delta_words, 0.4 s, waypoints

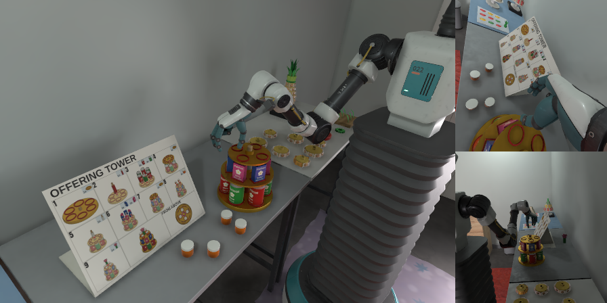R 35 462 829, 1 100 -2, -97 1 -24, 52, tips 15 13 124, 24 80 125, 6 81 125, -10 40 66, -21 39 59. Base. Camera 721, 3 50 86, 100 -6 0

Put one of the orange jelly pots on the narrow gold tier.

R left 1 tipaway 0 open 1t500500500i500500500m500500500r500500500l500500500 B576509500
